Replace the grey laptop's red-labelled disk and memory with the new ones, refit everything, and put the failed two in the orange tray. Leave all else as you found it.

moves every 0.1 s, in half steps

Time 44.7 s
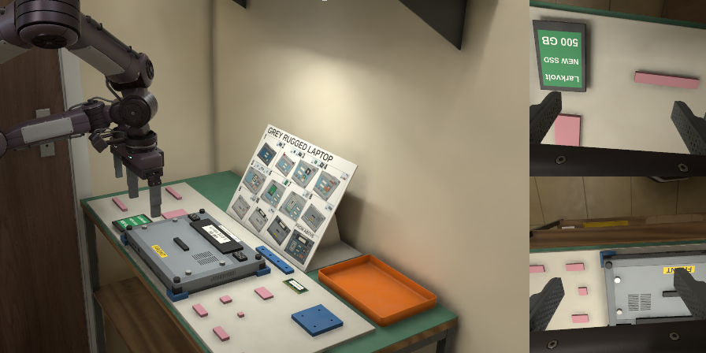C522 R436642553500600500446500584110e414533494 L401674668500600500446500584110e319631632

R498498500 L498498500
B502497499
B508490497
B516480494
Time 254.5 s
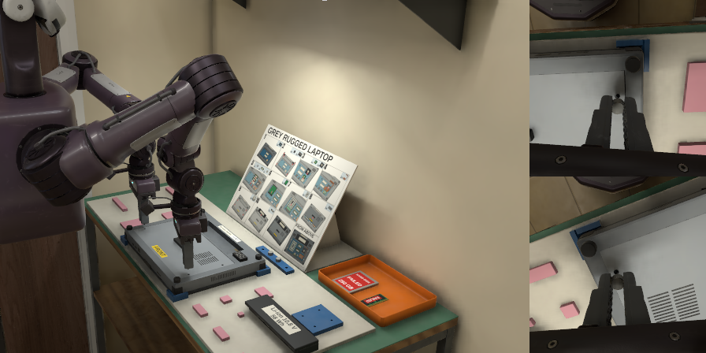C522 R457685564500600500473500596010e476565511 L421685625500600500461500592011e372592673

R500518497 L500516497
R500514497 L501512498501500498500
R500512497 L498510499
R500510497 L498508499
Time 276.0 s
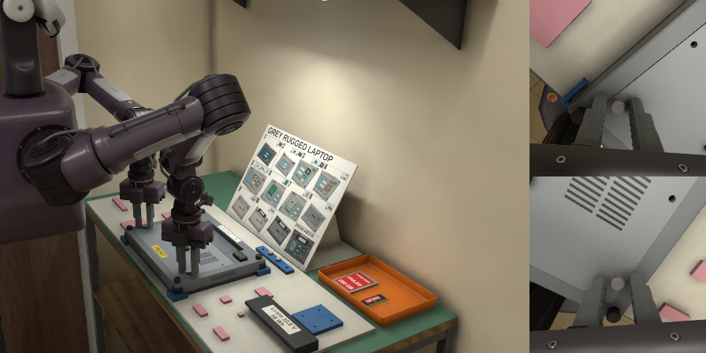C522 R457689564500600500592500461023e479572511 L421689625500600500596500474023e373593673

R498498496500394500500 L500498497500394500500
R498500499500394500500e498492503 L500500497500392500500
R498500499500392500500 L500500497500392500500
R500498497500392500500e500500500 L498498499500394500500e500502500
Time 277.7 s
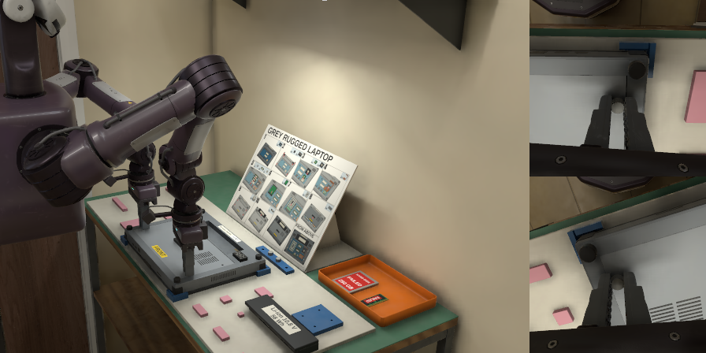C522 R457689564500600500467500595011e475566514 L421689625500600500455500589012e372597674

hold
R500498497500500500500
hold
hold
R500498497500534500500 L498500499500534500500
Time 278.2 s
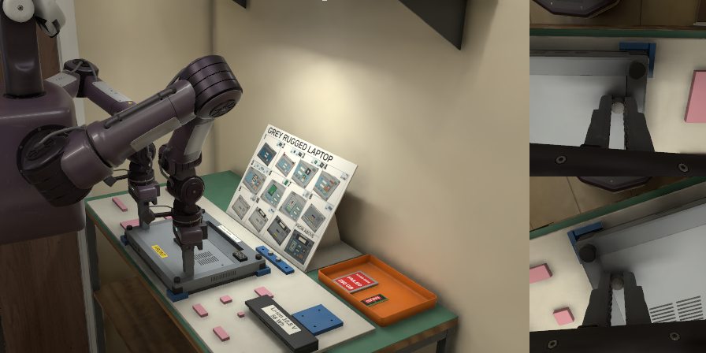C522 R457689564500600500468500595011e475566514 L421689625500600500455500589012e372597674

R500498497500570500500 L498500499500570500500
R500498497500590500500 L498500499500590500500
R500498497500600500500 L498500499502602501500e508490499
R500498497500606500500 L498500499502606501500
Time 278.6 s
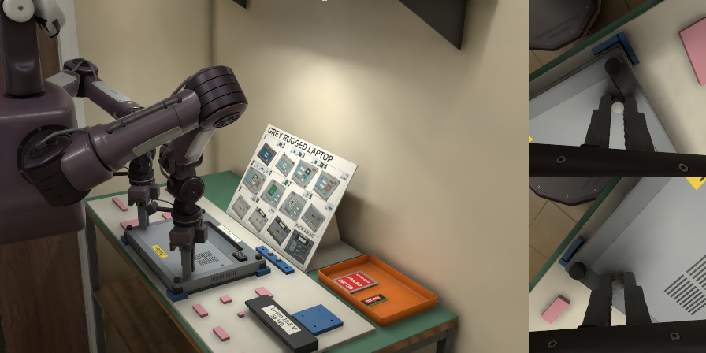C522 R457689564500600500530500595011e478571511 L421689625500600500517500599012e372596674

R500498497500606500500 L500500497500606500500
R500498497500606500500e511522488 L500498497500608500500
R500498497500608500500 L500498497502608501500
R500498497500608500500 L500498497502606501500e507488500
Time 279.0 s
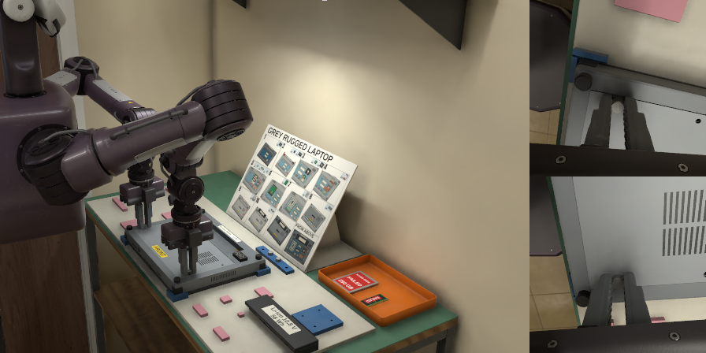C522 R457689564500600500590500544011e481576509 L421689625500600500583500555012e372595673

R500498497501606498500 L500498497500606500500
R500498497501606498500 L500498497500608500500
R500498497500608500500e507520490 L498498499500608500500e504490498
R500498497500608500500 L497498498500606500500
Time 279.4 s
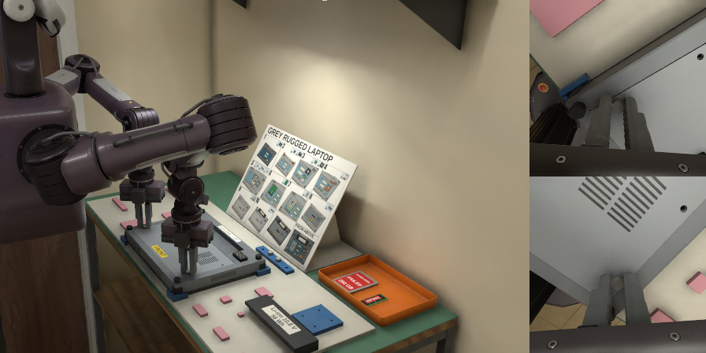C522 R457689564500600500594500465011e483581506 L421689625500600500598500478012e373593673

R500498497500606500500 L497498498500606500500
R500498497500606500500 L497498498500608500500e504492498
R500498497500606500500 L497498498500608500500
R500498497501606498500e504516495 L497498498500606500500
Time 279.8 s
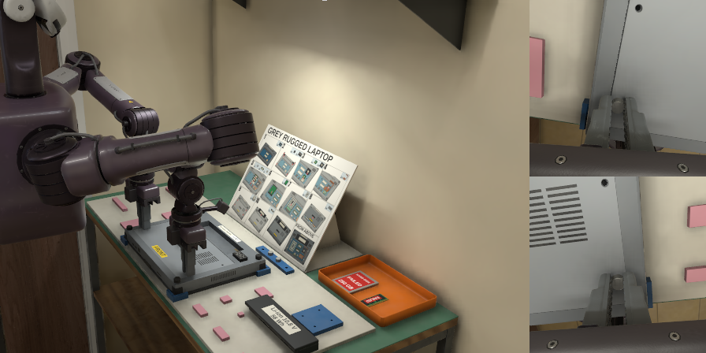C522 R457689565500600500540500408011e484587504 L421689625500600500551500414012e373592673

R500498497501606498500 L497498498500606500500
R500498497500606500500 L497498498500606500500e508490496
R500498497500608500500 L497498498502608501500
R500498497500608500500 L497498498500608500500
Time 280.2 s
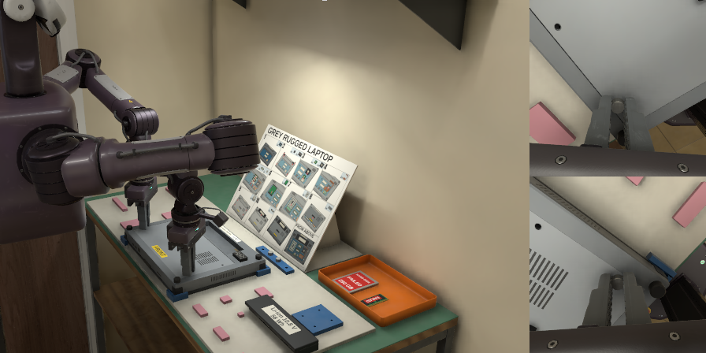C522 R457689564500600500471500404011e485591503 L421689625500600500484500401012e374590673

R500498497500606500500e501510496 L498498499500606500500e508490496
R500498497500606500500e499490502 L498498499500606500500
R500498497500608500500 L498498499500608500500
R500498497500608500500e500508500 L498498499503608500500
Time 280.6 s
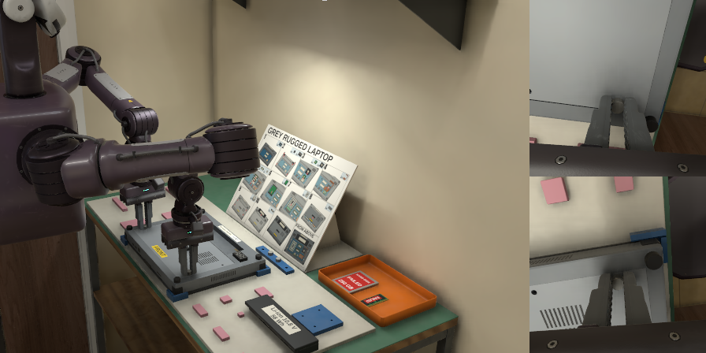C522 R457689564500600500406500465011e485592502 L421689625500600500412500452012e374588672

R500498497500606500500e500492500 L498498499503606500500
R500498497500606500500e498490506 L498498499500606500500
R500498497500604500500 L498498499500604500500
R500498497500596500500 L498498499500596500500
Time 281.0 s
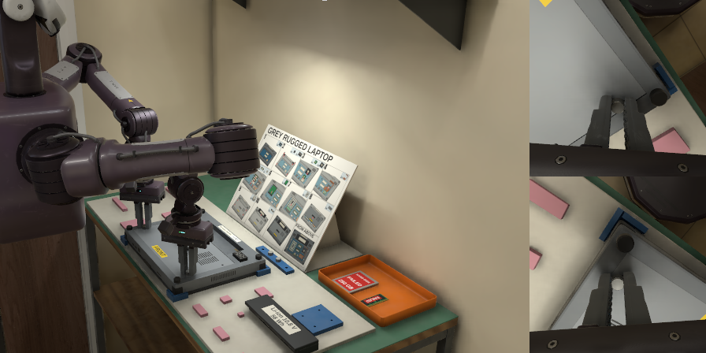C522 R457689564500600500409500542011e485592502 L421689625500600500405500530012e375586672

R500498497500580500512 L498498499502580501511
R500498497500548500500e500502500 L498498499502548501500
hold
L498498499500502500500
